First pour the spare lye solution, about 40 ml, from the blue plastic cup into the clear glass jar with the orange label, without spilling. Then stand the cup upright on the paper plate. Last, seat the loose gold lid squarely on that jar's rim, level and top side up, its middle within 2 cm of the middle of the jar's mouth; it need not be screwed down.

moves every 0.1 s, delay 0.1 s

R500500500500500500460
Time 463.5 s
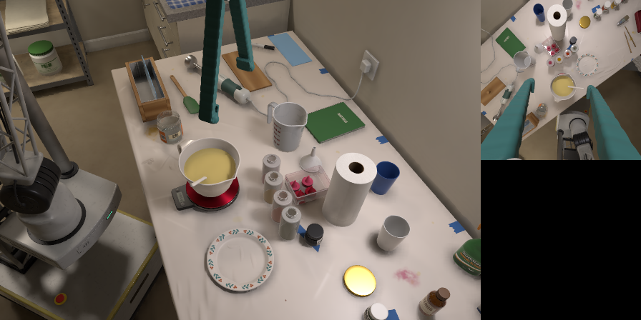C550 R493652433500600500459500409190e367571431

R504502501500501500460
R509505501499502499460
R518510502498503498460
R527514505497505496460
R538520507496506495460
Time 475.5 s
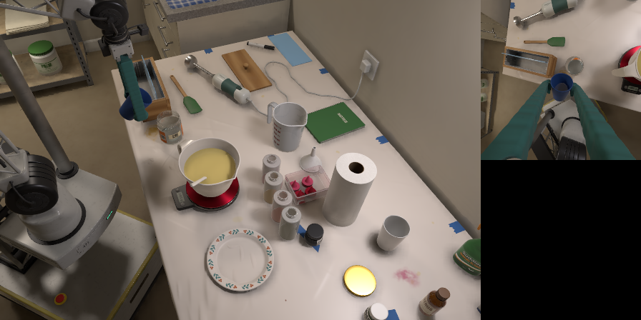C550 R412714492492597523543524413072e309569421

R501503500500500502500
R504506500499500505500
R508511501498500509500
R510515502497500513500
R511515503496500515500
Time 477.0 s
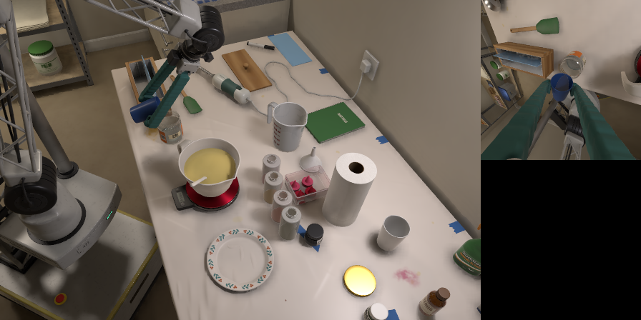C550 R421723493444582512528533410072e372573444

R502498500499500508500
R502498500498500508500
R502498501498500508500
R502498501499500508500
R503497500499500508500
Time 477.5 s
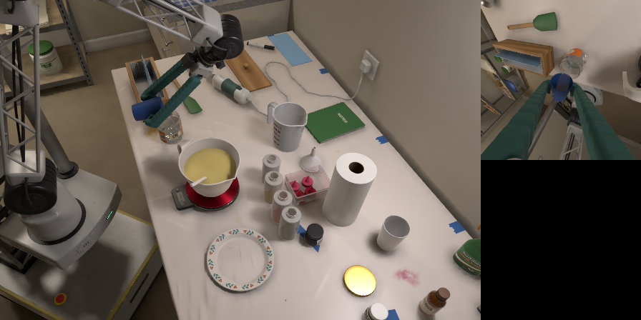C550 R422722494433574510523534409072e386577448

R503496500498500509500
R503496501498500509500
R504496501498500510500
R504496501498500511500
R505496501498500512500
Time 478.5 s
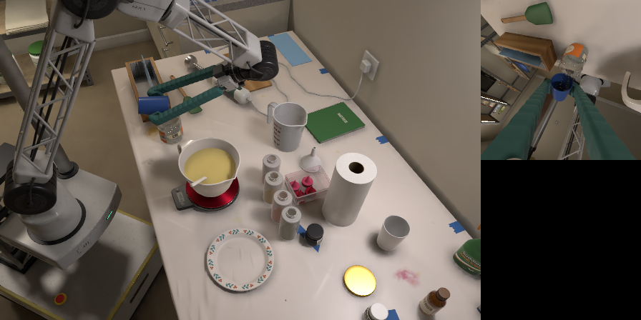C550 R426718494412548506512533406072e418592457

hold
hold
R500500500500500499500
hold
hold
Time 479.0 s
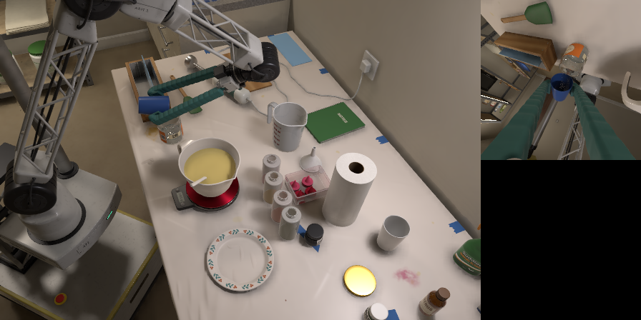C550 R426718494412547506512533406072e419593457

hold
hold
hold
hold
hold
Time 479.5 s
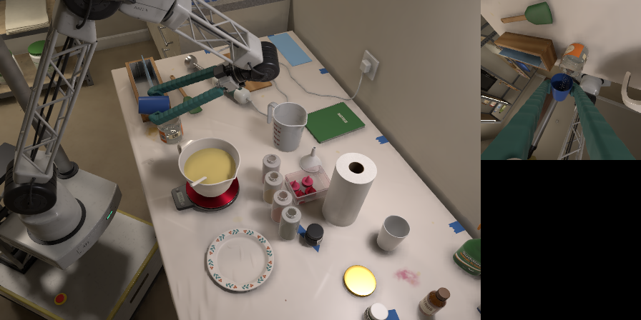C550 R426718494412548506512533406072e419593457

hold
R499499500501500498500
R497498500501500495500
R495496499502501491500
R494495498502501487500
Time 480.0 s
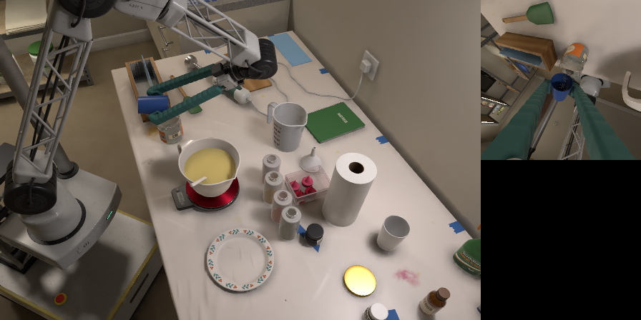C550 R425718494414551506513534407072e416591457

R493493498503500484500
R493491498504500482500
R499484493504498482500
R508478487504497482500
R522475479504495484500
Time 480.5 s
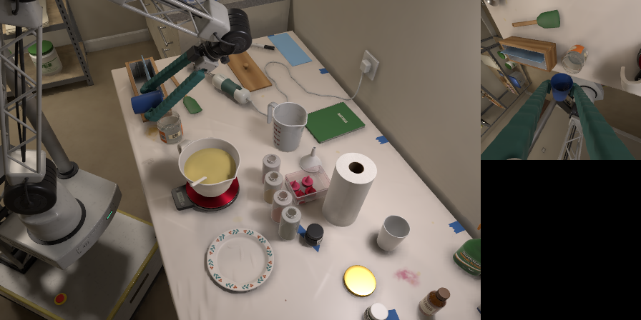C550 R424712492432573510524535409072e389578448

R532475470503494486500
R538478466503493488500
R540481465503492488500
R540483464503492487500
R540484463503493486500
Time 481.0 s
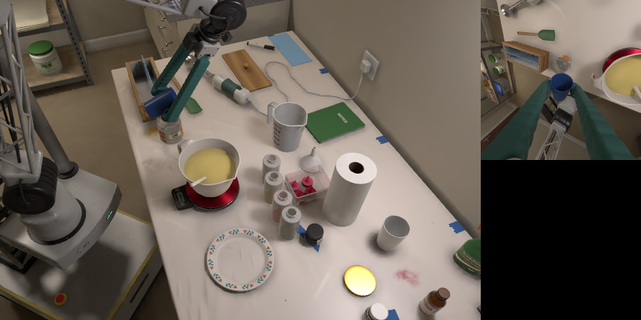C550 R441700476451587511542534416072e373573440

R540485462503493486500
R540487463503493487500
R540488462503493487500
R540489461503493487500
R540490461504493487500
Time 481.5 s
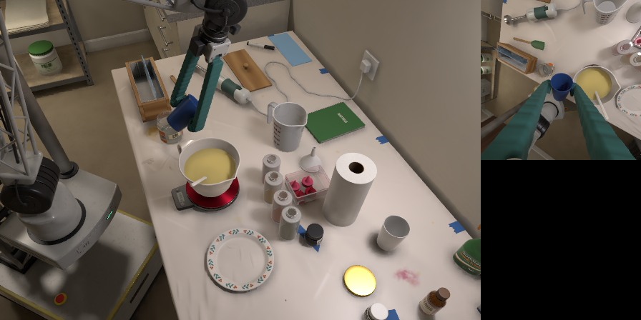C550 R462693457471594515558530425072e367571433

R539492460504493488500
R539493459505494488500
R538495458505494488500
R536497457505494488500
R535500456505494488500
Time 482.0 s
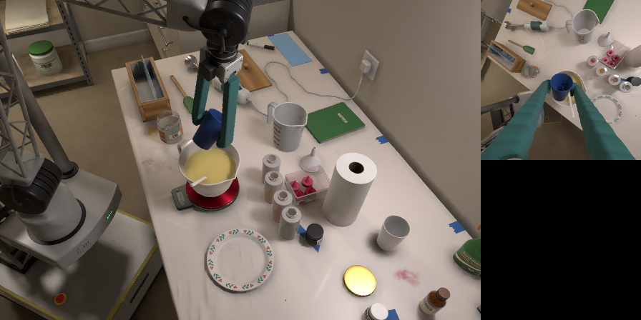C550 R482689435489596524572525435071e367571426

R532504454505494488500
R530508453506495489500
R525513452506495489500
R521519451506495489500
R515525452506495490500
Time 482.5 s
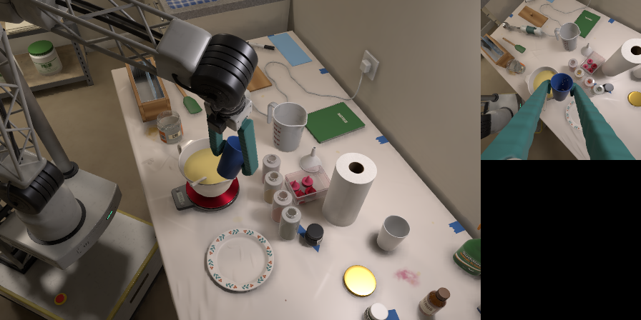C550 R498692411504593537583518446071e373573416

R510530453506495490500
R506535456507495490500
R502537458507495491500
R501540461507495491500
R499542464506495492500
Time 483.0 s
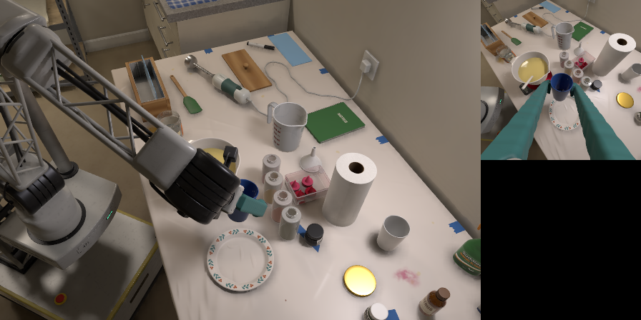C550 R502709387516584552590509457071e381577400

R498545468507495492500
R498547472507495493500
R499546479507496493500
R499544487506496494500
R499536493503497496500
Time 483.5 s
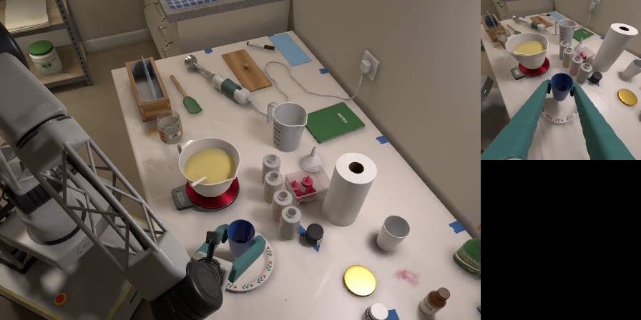C550 R501733373522572565594502466071e394587378

R500528498
R500518500499500500500
R500512500
R499506500
hold
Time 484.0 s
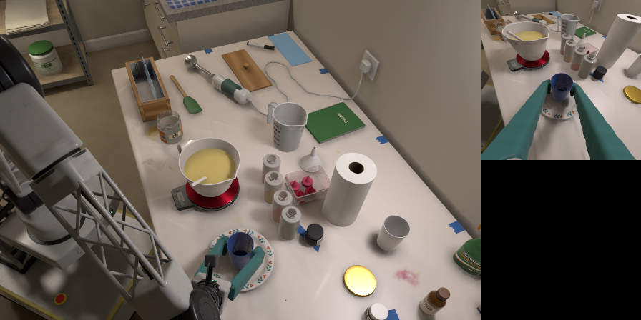C550 R501744372523570567595500468071e400593369

hold
hold
R500500500500500500534
hold
hold
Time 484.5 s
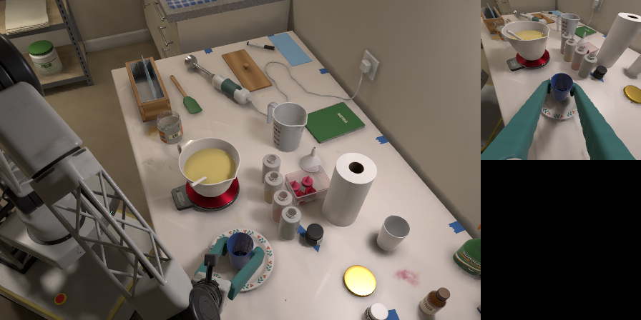C550 R501744372523571567595500468071e400593370

hold
hold
hold
hold
hold
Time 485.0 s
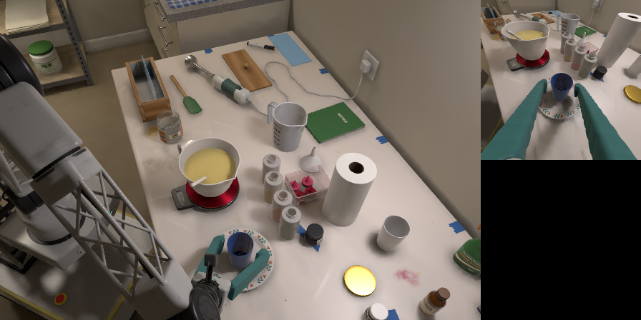C550 R501744372523571567595500468105e400593370

hold
hold
R500494498
R499486496
R497475494
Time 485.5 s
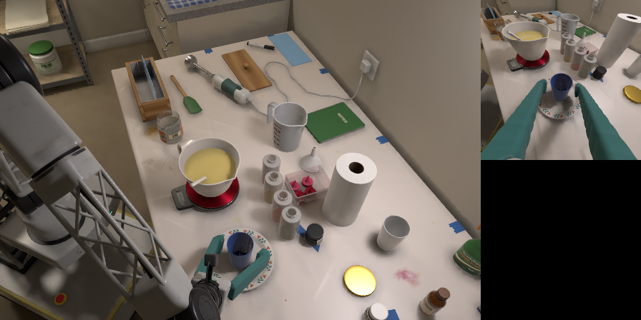C550 R501743371523571567595500468106e399593370

R498465492
R504458489498499500500
R512456488495498501500
R527462487490497503500
R541472486487497503500
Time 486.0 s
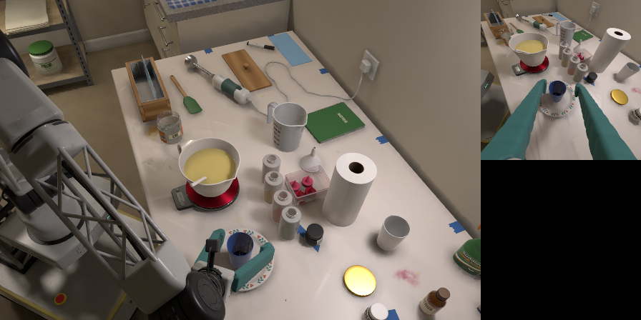C550 R504723366521575563595499469106e394588375

R550480487486496503500
R552484487486496503500
R555489488485497502500
R555494489485497502500
R556499491485497501500
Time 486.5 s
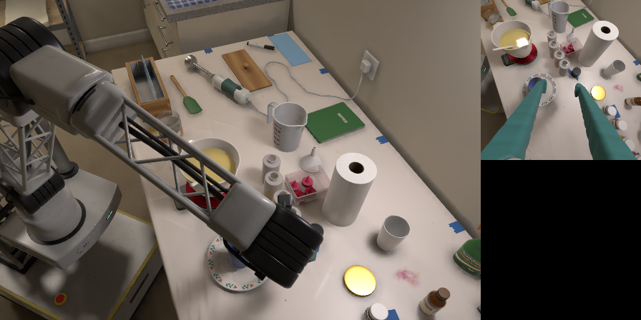C550 R530713359511590541597499477106e409593381

R557506492486498501500
R555512494486498501500
R555519495485498501500
R553523496485497501500
R552526496485497501500
